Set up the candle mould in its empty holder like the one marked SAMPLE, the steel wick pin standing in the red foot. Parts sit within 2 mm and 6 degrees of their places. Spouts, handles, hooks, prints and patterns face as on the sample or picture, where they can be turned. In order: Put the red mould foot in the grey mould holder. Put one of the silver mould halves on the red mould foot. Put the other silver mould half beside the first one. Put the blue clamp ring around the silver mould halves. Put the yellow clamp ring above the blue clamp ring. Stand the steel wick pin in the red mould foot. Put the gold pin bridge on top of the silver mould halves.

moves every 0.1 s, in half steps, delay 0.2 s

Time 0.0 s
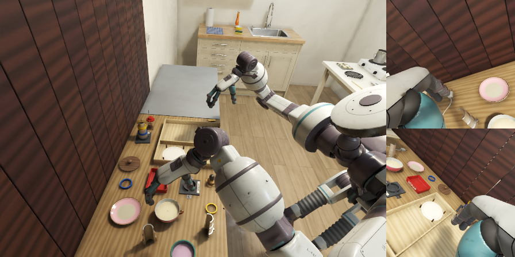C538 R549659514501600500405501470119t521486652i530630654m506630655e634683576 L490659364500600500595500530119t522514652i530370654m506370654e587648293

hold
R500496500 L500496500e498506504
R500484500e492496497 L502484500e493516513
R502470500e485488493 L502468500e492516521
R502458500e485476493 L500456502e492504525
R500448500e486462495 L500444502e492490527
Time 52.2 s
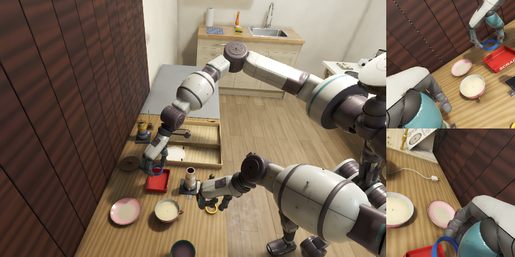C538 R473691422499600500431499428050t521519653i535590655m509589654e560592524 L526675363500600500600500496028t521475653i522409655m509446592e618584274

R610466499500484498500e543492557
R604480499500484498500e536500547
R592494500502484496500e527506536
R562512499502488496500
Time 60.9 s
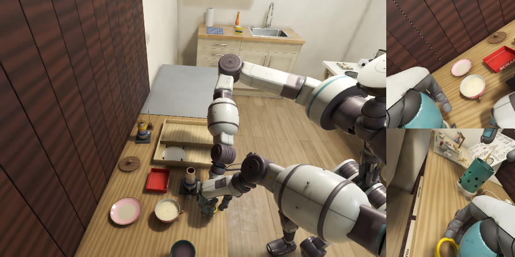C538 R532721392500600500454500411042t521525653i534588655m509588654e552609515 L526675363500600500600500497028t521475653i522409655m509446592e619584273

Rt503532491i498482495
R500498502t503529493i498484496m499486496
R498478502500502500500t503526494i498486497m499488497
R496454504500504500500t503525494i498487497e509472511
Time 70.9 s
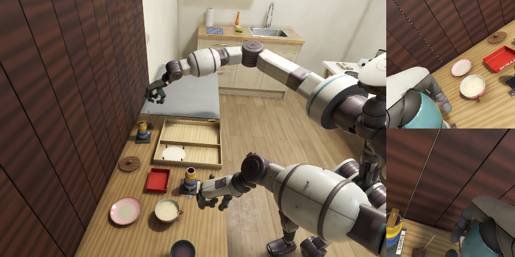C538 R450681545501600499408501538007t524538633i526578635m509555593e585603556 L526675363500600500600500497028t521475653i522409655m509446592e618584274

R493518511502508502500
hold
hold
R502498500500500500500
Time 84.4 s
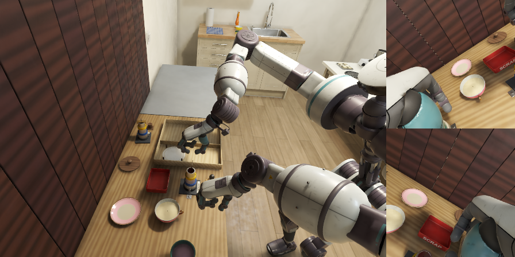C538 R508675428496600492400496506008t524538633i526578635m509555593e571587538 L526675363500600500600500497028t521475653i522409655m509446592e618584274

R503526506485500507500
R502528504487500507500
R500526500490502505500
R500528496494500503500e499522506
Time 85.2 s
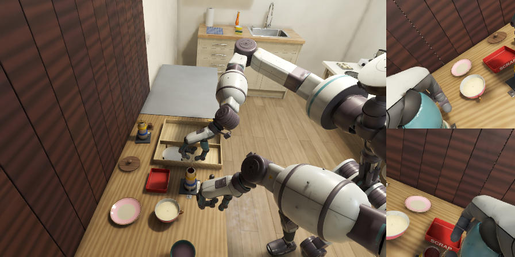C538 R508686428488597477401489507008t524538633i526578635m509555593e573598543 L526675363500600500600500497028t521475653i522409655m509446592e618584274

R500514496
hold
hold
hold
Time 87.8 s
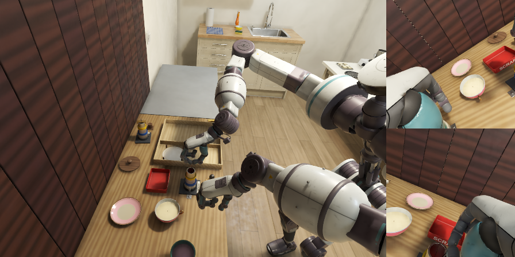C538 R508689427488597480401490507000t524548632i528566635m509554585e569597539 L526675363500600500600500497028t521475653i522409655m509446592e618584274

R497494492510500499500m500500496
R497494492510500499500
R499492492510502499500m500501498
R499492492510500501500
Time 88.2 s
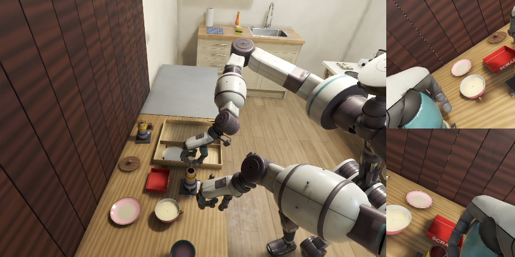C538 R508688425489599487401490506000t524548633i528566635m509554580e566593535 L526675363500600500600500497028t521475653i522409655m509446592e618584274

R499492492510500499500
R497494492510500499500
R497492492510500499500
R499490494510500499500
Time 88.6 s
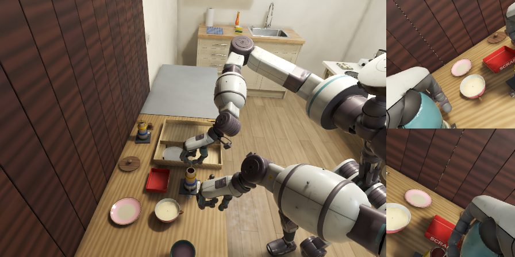C538 R508686424489599494401490506000t524548633i528566635m509555579e564590530 L526675363500600500600500497028t521475653i522409655m509446592e618584274

R499482494508500499500
R500462496
R500444498502500500500e510478505
R502432500e515478509
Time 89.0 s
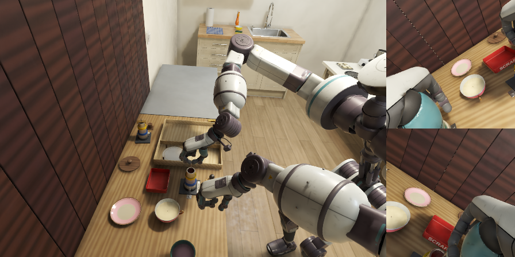C538 R507683423490599500401490505000t524548633i528566635m509555579e563586526 L526675363500600500600500497028t521475653i522409655m509446592e618584274

R502428500
R500426500
R498424500
R494426504
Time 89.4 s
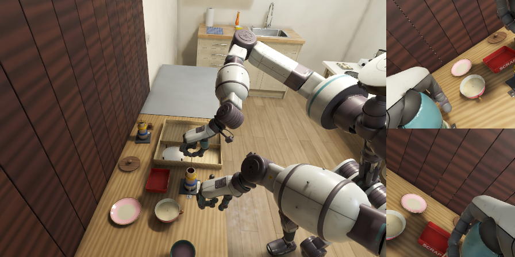C538 R508669423490599500401490505000t524548633i528566635m509555579e567580529 L526675363500600500600500496028t521475653i522409655m509446592e618584274

R491430509
R489442509
R491458507e511492509
R494478504
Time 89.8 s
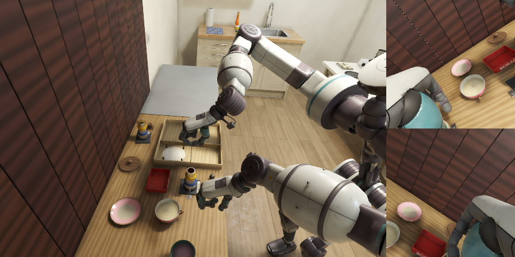C538 R506654424490599500401490505000t524548633i528566635m509555579e571575531 L526675363500600500600500497028t521475653i522409655m509446592e618584274

hold
hold
hold
R504520500496500500500
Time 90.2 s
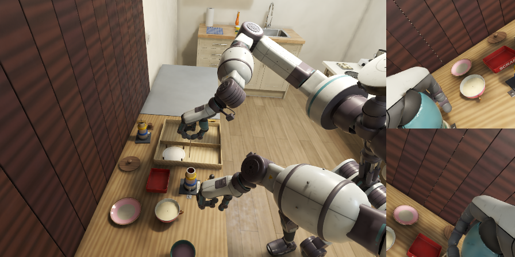C538 R505650425490599500401490505000t524548633i528566635m509555579e571575532 L526675363500600500600500497028t521475653i522409655m509446592e618584274

R508538499492500501500
R508552499490500501500
R508550499488500501500
R508546497490500499500
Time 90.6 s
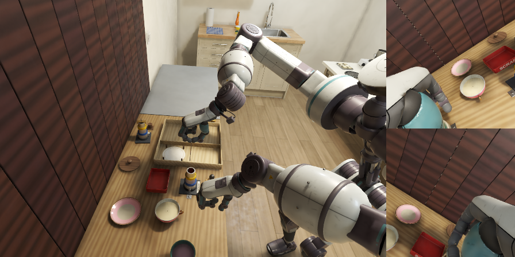C538 R506656424489599496401490505000t524548633i528566635m509555579e571578533 L526675363500600500600500497028t521475653i522409655m509446592e618584274

R508534497492500499500
R504520500
hold
hold
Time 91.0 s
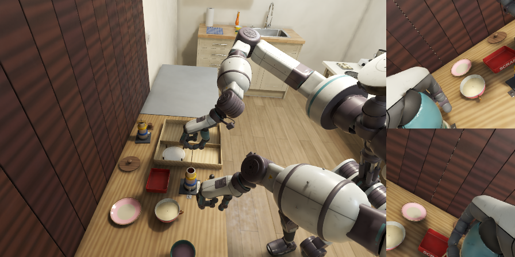C538 R508664424490599491401490506000t524548633i528566635m509555579e571582535 L526675363500600500600500497028t521475653i522409655m509446592e618584274

R500500500
R500504500
R500524500
R500544500e490522501
R498560500e486530499
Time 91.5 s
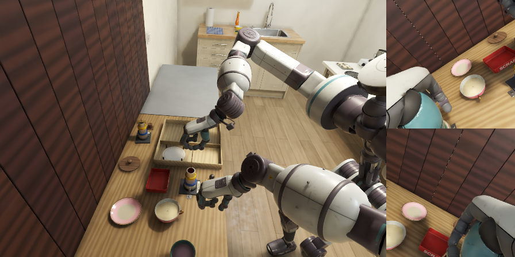C538 R508665424490599491401490506000t524548633i528566635m509555579e570583535 L526675363500600500600500497028t521475653i522409655m509446592e618584274

R498566500
R500570500
R500566500
R500554498
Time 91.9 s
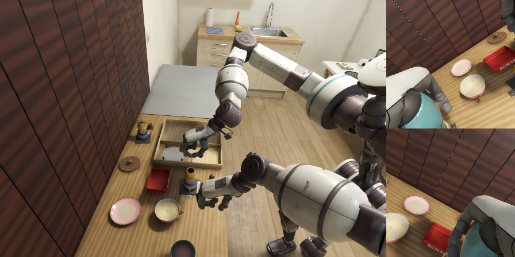C538 R508679424490599491401491506000t524548633i528566635m509555579e567589533 L526675363500600500600500497028t521475653i522409655m509446592e618584274

R500540500
R500520500
R500506500
hold
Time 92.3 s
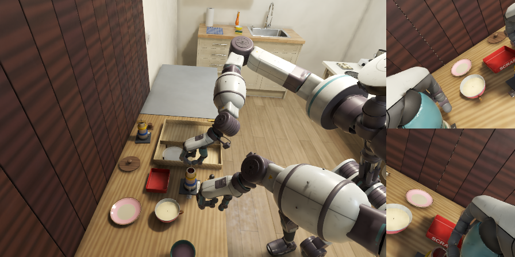C538 R508688424490599491401491506000t524548633i528566635m509555579e565592532 L526675363500600500600500497028t521475653i522409655m509446592e618584274

hold
R500502500
R500504500
R500506500
R500506498
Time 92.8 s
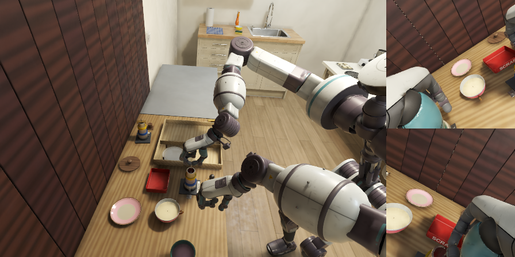C538 R508688424490599491401490506000t524548633i528566635m509555579e565592531 L526675363500600500600500497028t521475653i522409655m509446592e618584274

R500508500
R500508500
R500506500
R500506500
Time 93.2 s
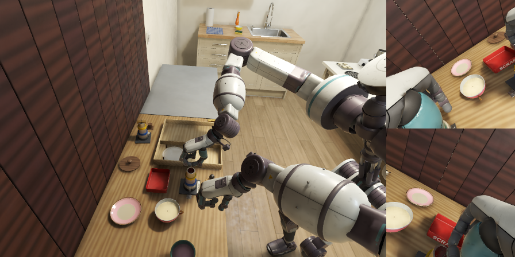C538 R508690423490599491401490506000t524548633i528566635m509555579e564593531 L526675363500600500600500497028t521475653i522409655m509446592e618584274

R500506500
R500508500
R500510500
R500510500
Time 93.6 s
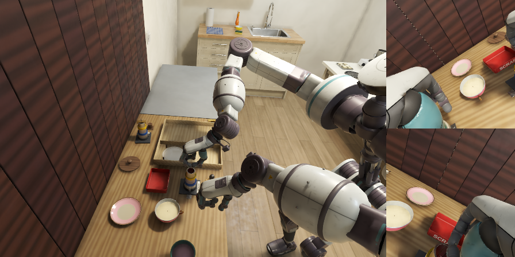C538 R508691423490599491401490506000t524548633i528566635m509555579e564593531 L526675363500600500600500497028t521475653i522409655m509446592e618584274

R500510500
R500510500
R500510500
R500508500
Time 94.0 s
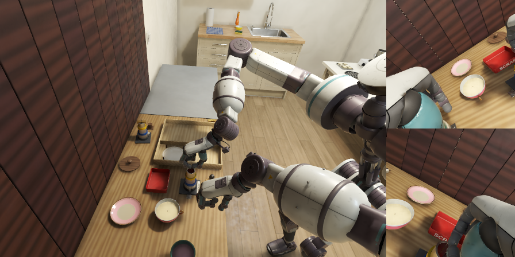C538 R508693423490599491401490506000t524548633i528566635m509555579e563594530 L526675363500600500600500497028t521475653i522409655m509446592e618584274

R500506500
R500506500
hold
R500500500
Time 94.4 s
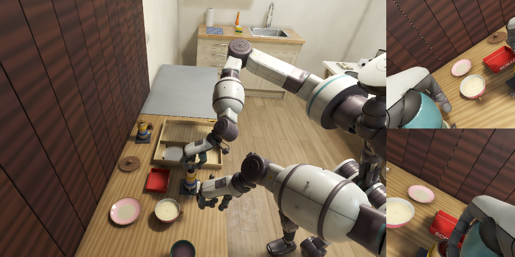C538 R508694423490599491401490506000t524548633i528566635m509555579e563595530 L526675363500600500600500497028t521475653i522409655m509446592e618584274

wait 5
Rt501506498m500501499
Rt501503499i501497498
Rt500499500i500499500m500499500
Ri500501500m500499501
Rt500499500
Rt500499500i500501500
Rt500498500i499502500
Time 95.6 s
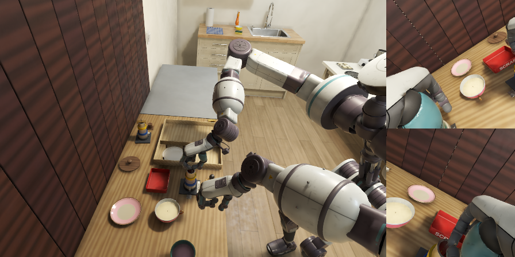C538 R508694423490599491401490506000t524546633i528567635m509555579e563595530 L526675363500600500600500497028t521475653i522409655m509446592e618584274

Rt500494500i499507500m500500501
Rt501491500i499511500m500499507
Rt501492500i499510500m500500507
Rm500500508
Rt500499500m500500507
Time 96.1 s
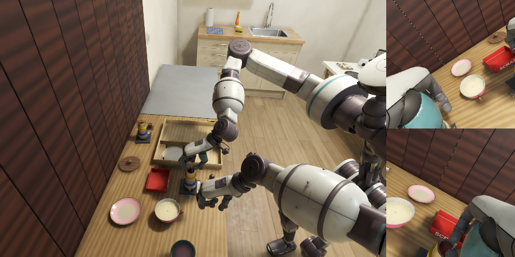C538 R508694423490599491401490506007t524538633i527577635m509554585e563595530 L526675363500600500600500497028t521475653i522409655m509446592e618584274

Rm500500506
R500488500502500498500
R498470500505500494500
R498454498509500491500
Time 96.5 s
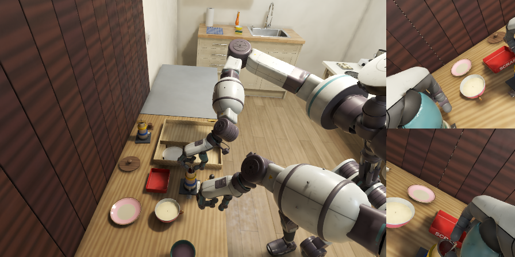C538 R508694423490599491401491506009t524537633i526579635m509554592e563594530 L526675363500600500600500497028t521475653i522409655m509446592e618584274

R498444498511500489500
R498448498511500489500
R500460498507500491500
R500478498505500494500
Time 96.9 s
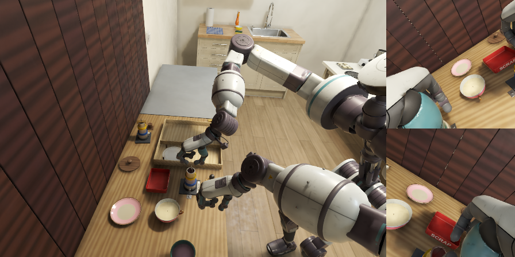C538 R507683423497600498400498506009t524537633i526579635m509554592e564586527 L526675363500600500600500497028t521475653i522409655m509446592e618584274

hold
hold
hold
hold
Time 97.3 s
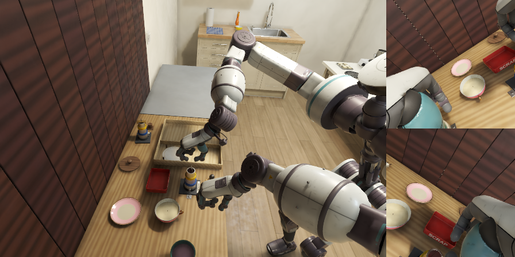C538 R507681423500600500400500506009t524537633i526579635m509554592e564584526 L526675363500600500600500497028t521475653i522409655m509446592e618584274

Rt500499502i499503503
Rt500490511i497514513
Rt501471520i496532519
Rt501459518i496543514
Rt500465509i499535504
Rt497477500i500518498
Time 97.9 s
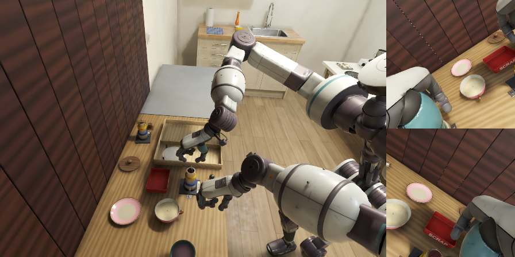C538 R507681423500600500400500506039t525519649i522603653m509554592e564584526 L526675363500600500600500497028t521475653i522409655m509446592e618584274

Rt496488497
Rt497494498
Rt499502500i500499500
R503502514t500507501i500496501
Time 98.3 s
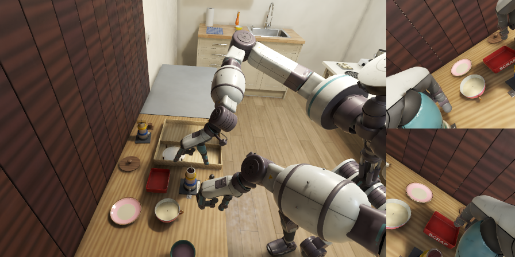C538 R508681423500600500400500506083t522488652i522629653m509554592e564584526 L526675363500600500600500497028t521475653i522409655m509446592e618584274

R509504537500498500500t500510501i500493502
R516508565500496500500t500511500i500491501
R522512588500496500500t500511500i500490501e558534589
R525514600500496500500t500511500i500490500e571546600
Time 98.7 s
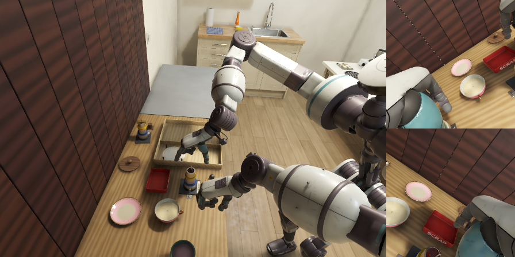C538 R509681428500600500400500505073t522496653i522624654m509554592e568585533 L526675362500600500600500497028t521475653i522409655m509446592e618584274

R527518606500496500500t500511500i500490500
R527518606500496500500t500507500i500489500
R527516606500496500500t500506500i500489500
R527516606t500504500i500495500
